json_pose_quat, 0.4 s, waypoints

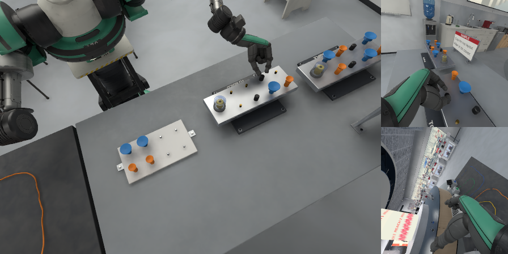R 424 -485 493, 95 -30 10, -26 -91 -32, 96, tips 15 -12 123, 21 106 124, 4 106 125, -13 107 122, -28 104 102. L 548 453 102, 67 -14 -73, -22 -98 -1, 4, tips 15 -33 124, 15 -61 126, 6 -44 74, -10 -40 66, -22 -39 59. Base. Camera 850 22 665, -41 17 -90, 53 85 -8
{"right": {"position": [0.424, -0.485, 0.493], "rotation": [0.006, -0.639, 0.209, -0.740], "gripper": 0.096, "thumb": [0.015, -0.012, 0.123], "index": [0.021, 0.106, 0.124], "middle": [0.004, 0.106, 0.125], "ring": [-0.013, 0.107, 0.122], "little": [-0.028, 0.104, 0.102]}, "left": {"position": [0.548, 0.453, 0.102], "rotation": [0.034, 0.924, -0.106, 0.365], "gripper": 0.004, "thumb": [0.015, -0.033, 0.124], "index": [0.015, -0.061, 0.126], "middle": [0.006, -0.044, 0.074], "ring": [-0.010, -0.040, 0.066], "little": [-0.022, -0.039, 0.059]}, "base": [0.000, 0.000, 0.000]}

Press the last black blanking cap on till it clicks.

{"left": {"position": [0.551, 0.452, 0.098], "rotation": [0.038, 0.924, -0.107, 0.364], "gripper": 0.001, "thumb": [0.015, -0.041, 0.125], "index": [0.016, -0.054, 0.126], "little": [-0.022, -0.039, 0.060]}}
